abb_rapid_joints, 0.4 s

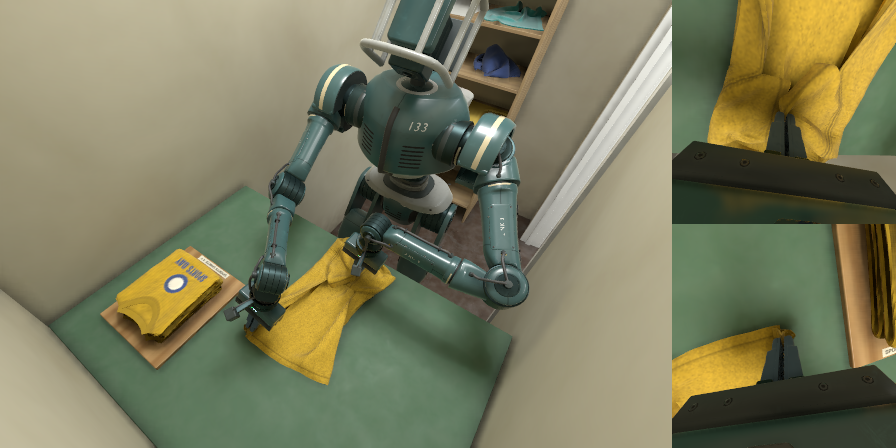R joints 56 -3 -48 52 18 -94 35, 605 -72 812, 23 -24 -94, 0 -97 25, 4. L joints 60 34 -87 124 62 -82 88, 306 47 816, -1 -18 -98, -1 -98 18, 2. Torso joints 377. Base. Camera 824 320 1633, -56 -38 -73, -59 81 3
T_ROB_R: MoveAbsJ [56.2,-3.1,-48.0,51.7,17.6,-94.3,35.0], vmax, fine, tool0;
T_ROB_R: g_MoveTo 3.5;
T_ROB_L: MoveAbsJ [60.1,33.6,-87.2,123.7,62.2,-81.7,88.3], vmax, fine, tool0;
T_ROB_L: g_MoveTo 2.2;
Set_torso [376.9];
Set_base [0.0,0.0,0.0];

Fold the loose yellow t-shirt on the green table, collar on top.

T_ROB_R: MoveAbsJ [56.3,-4.1,-48.3,49.5,17.2,-92.8,35.1], vmax, fine, tool0;
T_ROB_R: g_MoveTo 1.2;
T_ROB_L: MoveAbsJ [60.3,33.6,-88.7,122.9,61.5,-80.3,88.5], vmax, fine, tool0;
T_ROB_L: g_MoveTo 0.0;
